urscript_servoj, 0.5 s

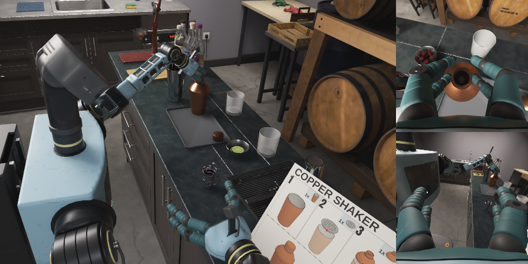R joints 12 43 21 124 -38 90 -136, 306 -182 309, -19 98 -7, 98 20 10, 112, tips 19 -66 131, 19 66 131, -19 66 131, -19 -66 131. L joints 36 62 6 70 -130 69 -93, 570 670 188, 71 27 -64, 36 -93 0, 21, tips 19 21 130, 19 -16 128, -19 -24 131, -19 24 131. Torso joints 718. Base. Camera 131 -642 812, 26 79 -55, 96 -28 6
servoj([0.2116, 0.7547, 0.3650, 2.1677, -0.6611, 1.5760, -2.3775]) # right
rq_move(0) # right
set_thumb([0.019, -0.066, 0.131]) # right
set_index([0.019, 0.066, 0.131]) # right
set_middle([-0.019, 0.066, 0.131]) # right
set_ring([-0.019, -0.066, 0.131]) # right
servoj([0.6208, 1.0772, 0.1133, 1.2244, -2.2699, 1.2086, -1.6181]) # left
rq_move(206) # left
set_thumb([0.019, 0.021, 0.130]) # left
set_index([0.019, -0.016, 0.128]) # left
set_middle([-0.019, -0.024, 0.131]) # left
set_ring([-0.019, 0.024, 0.131]) # left
set_torso([0.718])
set_base([0.000, 0.000, 0.0000])

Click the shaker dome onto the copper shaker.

servoj([0.2117, 0.7544, 0.3638, 2.1671, -0.6619, 1.5760, -2.3784]) # right
servoj([0.6105, 1.0768, 0.1174, 1.2276, -2.2687, 1.2044, -1.6162]) # left
rq_move(164) # left
set_thumb([0.019, 0.034, 0.131]) # left
set_index([0.019, -0.034, 0.131]) # left
set_middle([-0.019, -0.033, 0.130]) # left
set_ring([-0.019, 0.033, 0.130]) # left
set_base([0.000, 0.000, -0.0001])
